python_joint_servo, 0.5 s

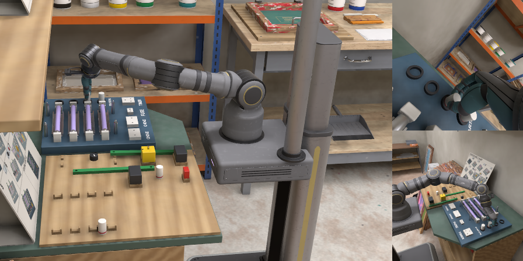R joints -11 75 -76 64 44 57 50, 558 -306 63, 4 0 -100, -1 -100 0, 14, tips 12 24 104, 18 51 105, 3 52 105. Torso joints 524. Base. Camera 558 1709 969, -18 -87 -46, -98 17 5
arm.servo_j([-0.200, 1.301, -1.330, 1.124, 0.767, 0.988, 0.880])
arm.gripper.move(0.014)
arm.move_thumb(0.012, 0.024, 0.104)
arm.move_index(0.018, 0.051, 0.105)
arm.move_middle(0.003, 0.052, 0.105)
torso.move(0.524)
base.move(0.000, 0.000, 0.000)

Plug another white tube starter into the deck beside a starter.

arm.servo_j([-0.191, 1.070, -1.122, 1.355, 0.865, 0.661, 0.157])
arm.gripper.move(0.021)
arm.move_thumb(0.012, 0.021, 0.105)
arm.move_index(0.018, 0.055, 0.105)
arm.move_middle(0.003, 0.056, 0.105)
